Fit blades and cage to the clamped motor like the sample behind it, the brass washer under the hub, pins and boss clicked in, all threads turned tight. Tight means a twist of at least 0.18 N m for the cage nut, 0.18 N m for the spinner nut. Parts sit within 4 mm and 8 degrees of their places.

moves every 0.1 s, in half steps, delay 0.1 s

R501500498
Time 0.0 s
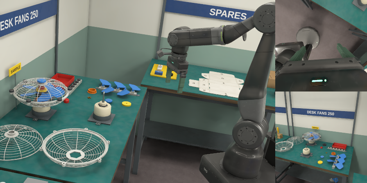C523 R558636595500600500465500594110e622540539

B502498498
B507493492
B515485483
B523478475
B529471468
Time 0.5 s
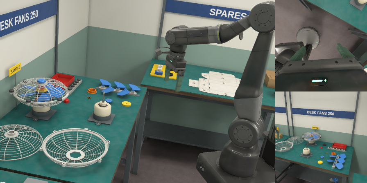C523 R555636600500600500468500595110e618540542

B534465462
B538460456
B542456452
B545453449
B546451447
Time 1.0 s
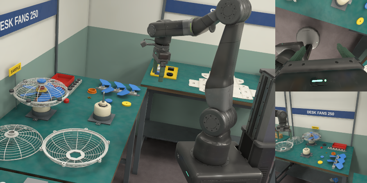C523 R540636627500600500483500599110e594540558

B546450446
B546451447
B544454449
R501498498 B541458453
B537462458
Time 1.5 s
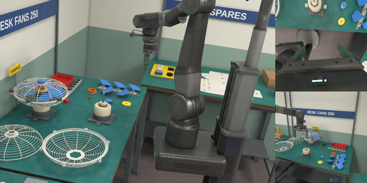C523 R527637664500600500503500600110e567540585

B532467463
B526473470
B520480478
B513487486
B505495493
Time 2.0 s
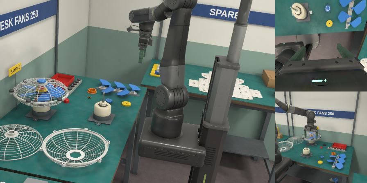C523 R523637686500600500515500599110e553540605

hold
hold
hold
hold
hold
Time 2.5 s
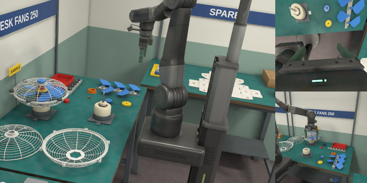C523 R524636686500600500515500599110e552540607

hold
R479506474496496498500
R458512450490492497500
R441516430488490496500
R434520422487488496460
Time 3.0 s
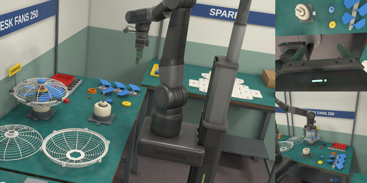C523 R518638680501600495512504599110e552540606

R430522416485486495460
R427522417484486496460
R427526417483488498500
R429530418483488498460
R433536420483488498460
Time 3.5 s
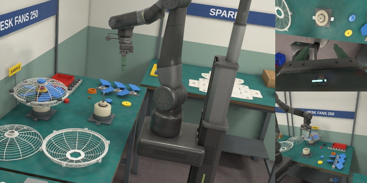C523 R499645658507598482500518598076e547541607

R432540422483488498460
R434546422483488498500
R434548422485488499500
R436550426485490499500
R435552428484490501500
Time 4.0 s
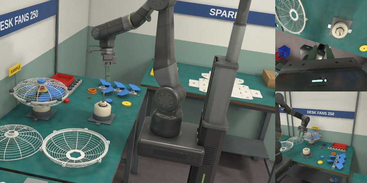C523 R481657637513595470489532594028e533543610

R437556429484490501500
R437556429484490501500
R439558430484490501500
R439558430484490501500
R439560430484490501500
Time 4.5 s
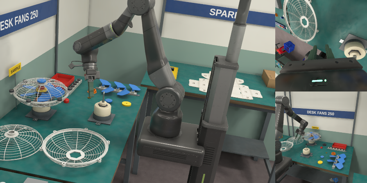C523 R464672618517589458481545587028e512551612

R440560432486490502500
R442560433485492504500
R443560436485492504500
R451552446486492502500
R464538460490494502500
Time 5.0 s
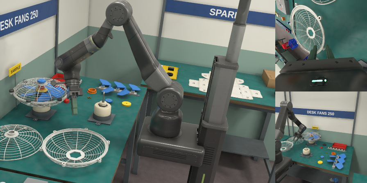C523 R448688600521583448473556578028e490564609

R482520478495498502500
hold
hold
hold
hold
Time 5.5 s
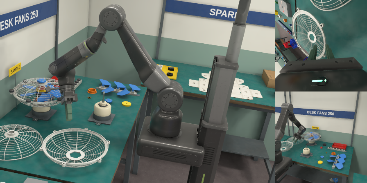C523 R444692596521581445471559576028e484569608

hold
hold
R503498499
hold
hold
R502498501
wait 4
R506528501
R510556498
R515566483
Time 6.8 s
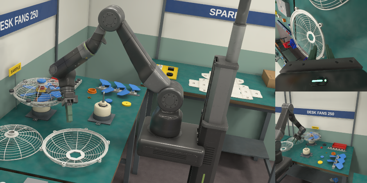C523 R445696596521581445472559576028e483570608

R516562468
R515552465
R512538475
R507518486
hold
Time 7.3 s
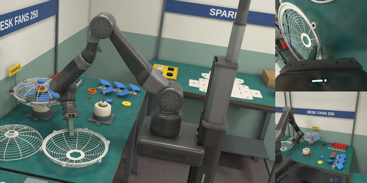C523 R448710589521581445472559576028e475578605

hold
R502498501499502502471
hold
R502500501500500500500
hold
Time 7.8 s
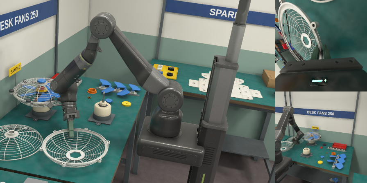C523 R448710589520581445472559576011e475578605

hold
hold
R502474501
R504446506
R507420521
R510410538
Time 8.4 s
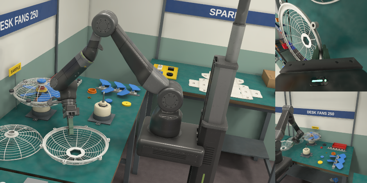C523 R448705590520581446471558576010e478574605

R511414559498498499500
R515426572
R517438582
R519444588
R519452592500498500500
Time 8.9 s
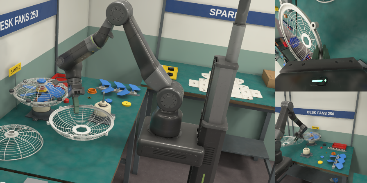C523 R451684606521581446471558576010e491563613

R520458595
R520462595498498499500
R519464597
R521468597
R521470597500498500500
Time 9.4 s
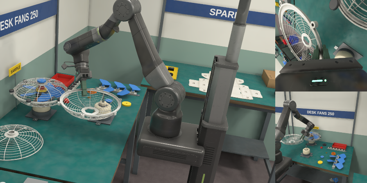C523 R456673632522581446470559575010e498561624

R521474597500498500500
R520476599
R520480599500498500500
R520484599
R523488598
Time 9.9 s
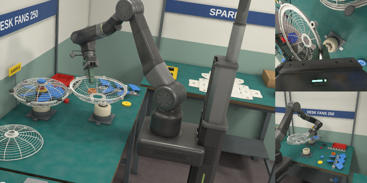C523 R461666659522581446468558575010e501564637

R524492592498498499500
R520500568
R514508538
R511506514
hold
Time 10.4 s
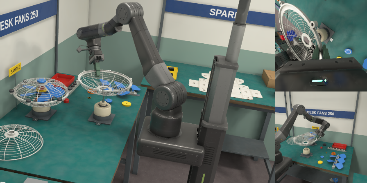C523 R467666681523581446467558574010e501570648

hold
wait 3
R500496496
hold
R502496496498500499500
R502498496
